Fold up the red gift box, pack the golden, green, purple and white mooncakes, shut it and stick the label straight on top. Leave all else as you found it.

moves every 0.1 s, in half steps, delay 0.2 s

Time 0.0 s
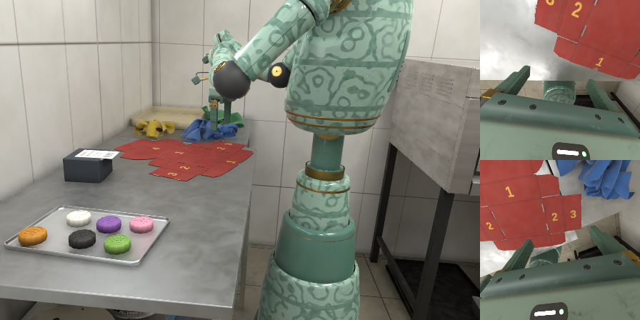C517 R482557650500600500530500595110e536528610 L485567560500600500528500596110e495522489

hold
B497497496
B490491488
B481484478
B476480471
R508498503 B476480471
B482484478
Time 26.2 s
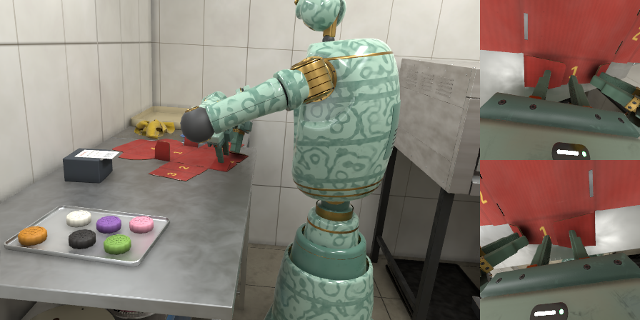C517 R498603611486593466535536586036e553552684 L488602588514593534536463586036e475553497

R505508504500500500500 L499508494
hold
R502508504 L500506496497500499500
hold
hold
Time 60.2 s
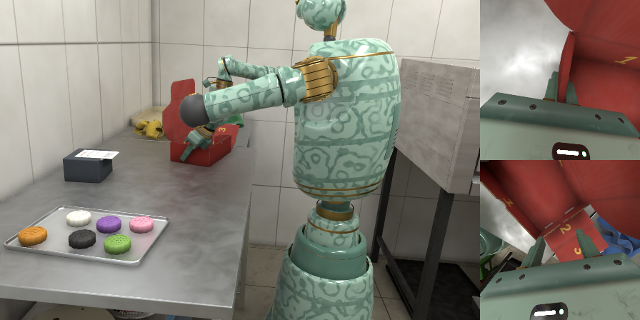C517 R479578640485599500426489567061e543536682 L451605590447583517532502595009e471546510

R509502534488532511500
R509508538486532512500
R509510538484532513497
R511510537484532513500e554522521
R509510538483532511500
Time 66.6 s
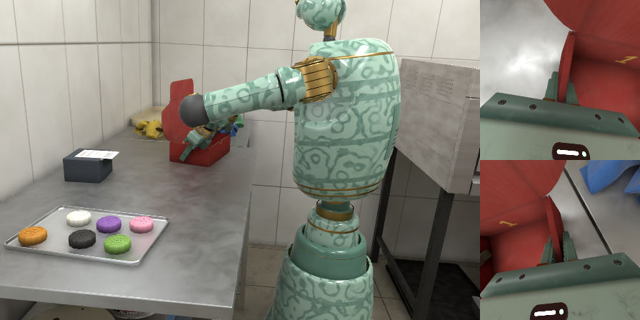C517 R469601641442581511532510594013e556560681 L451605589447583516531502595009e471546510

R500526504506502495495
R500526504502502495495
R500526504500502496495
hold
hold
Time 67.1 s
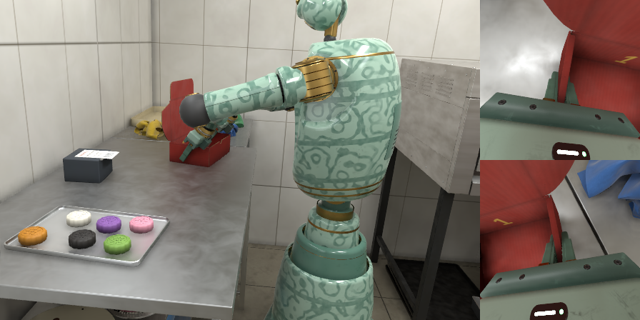C517 R469601641444581518531501595009e554560679 L451605589447583516531502595009e471546510

R498538501500504496506
R499548498
R499554498498504496506
R497544499
R496536500
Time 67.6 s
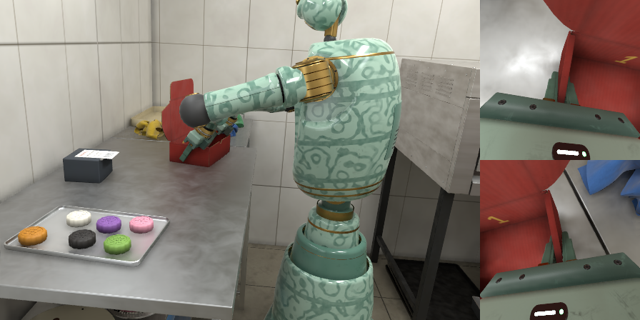C517 R469604641445582518531500595010e554561678 L451605589447583516531502595009e471546510

R496532500501502502500
hold
hold
R490518498502500504490 L494512497496500505500
R485508497502500504516 L492508493496500505517
R485504497 L492506493
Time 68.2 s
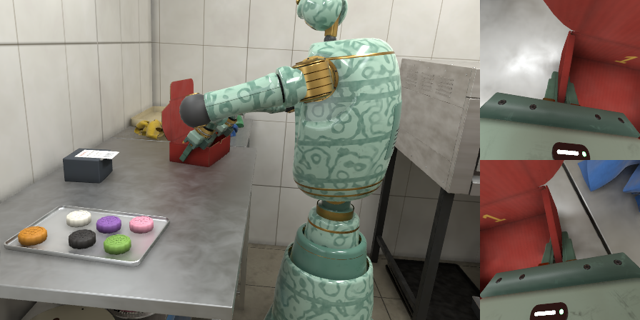C517 R470606641446583517532500595010e553562678 L451605589447583516531502595009e471546510

L493506495497500504500
L496508497
R499504498 L497504499
R507488496501500502500e501490506 L507490496
R520466492 L519468493
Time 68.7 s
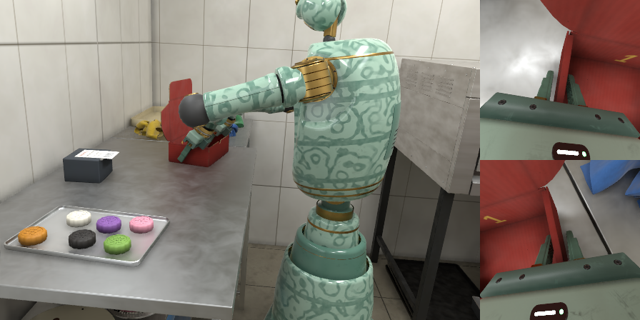C517 R468605640446582517531500595026e552562677 L450605589446583515531503595026e471546510

R536432488501502502503 L535438489e491464496
R549410486500502500506 L544416486499500503506
R549402499497500495500 L539408475499500498500
R541404519496500488507 L527410461496498493511
R529410543493500479500 L501422441494498485500
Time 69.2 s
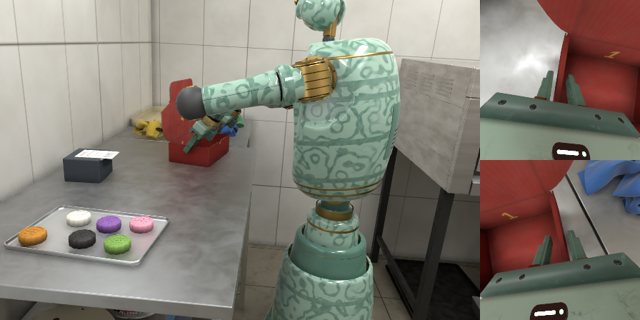C517 R475593638446582518531500595032e553557681 L456593587445582515531504595030e469539509

R521412561491500471508 L478432423493498481507
R516414570490500467500 L464444410494498480500
R516418569491500469503 L463454407495500482504
R514432556492500475500 L458466402496500488500
R510450540493500481500 L455476401
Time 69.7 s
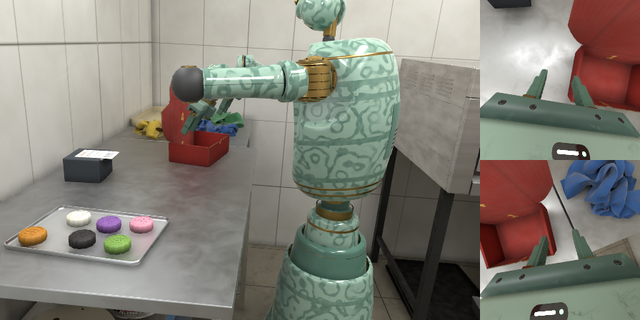C517 R482570649462592512531500595047e555539689 L456574571455589511531504595048e469526493

R507474521 L454486400
L454492400500498500504
L452494399
L452494399499500503500
R500500500 L453496401
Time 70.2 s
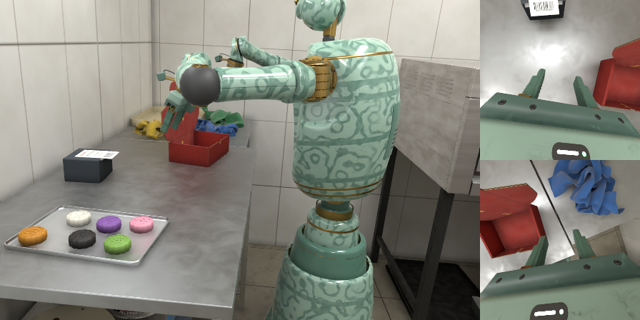C517 R484559659475597507531501595050e556529692 L444568545460591510531504595056e479524469

L452496399499500503504
L453494401
L452494399501500502500
L452494399
L453494401500500504505
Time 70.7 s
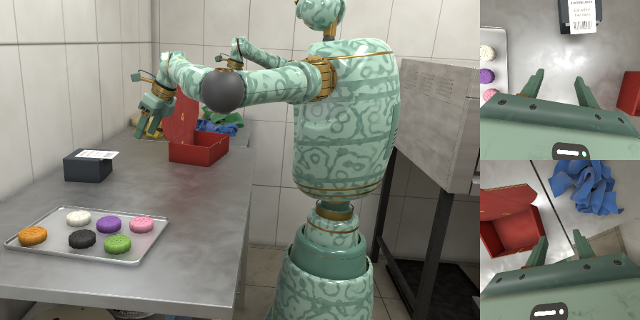C517 R484559659475596508531501595050e556529692 L431567519458590510531504595060e493524453

L453494401
L454494400
L454494400501498502500
L453496401500498504504
L452494399
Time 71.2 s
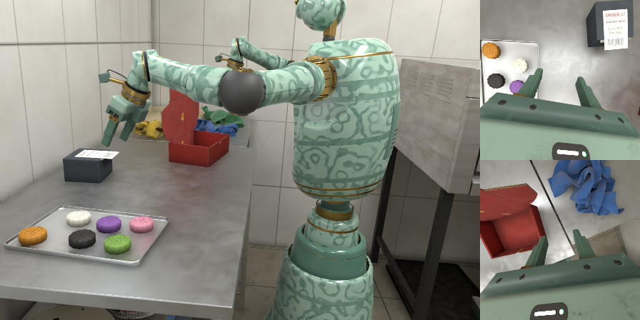C517 R484559659475596508531501595050e556529692 L419566493457590511531504595065e502523446

L455494406499500503500
L465496424
L474496446
L486498473
L496498493
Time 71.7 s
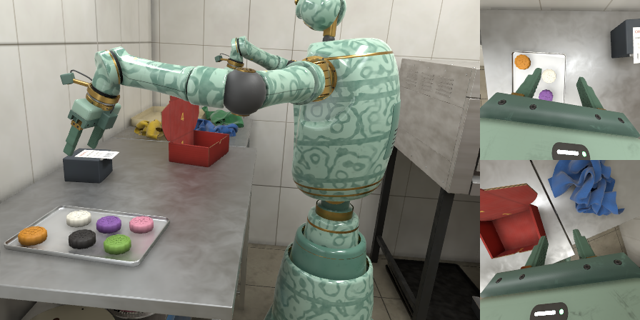C517 R484559659475596508531501595050e556529691 L407565469455589511531504595069e502523445

hold
hold
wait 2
R503500501
R504500500
hold
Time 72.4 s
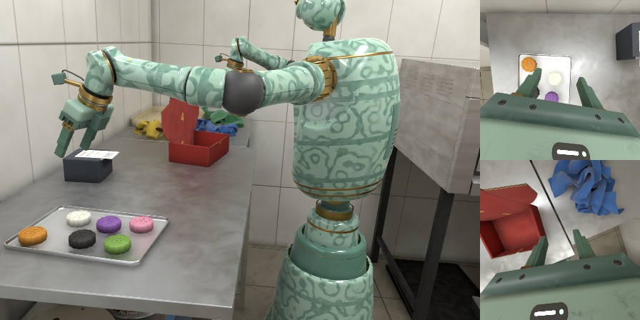C517 R484559659475596508531501595050e556529691 L405564465455589511531504595069e501523446

hold
hold
R501504502 L500504500
R501516502e501492506 L500518500e498518501
R498534501499500498500e500494513 L500536500e497538499
R498550501e498510514 L498550501e497552499
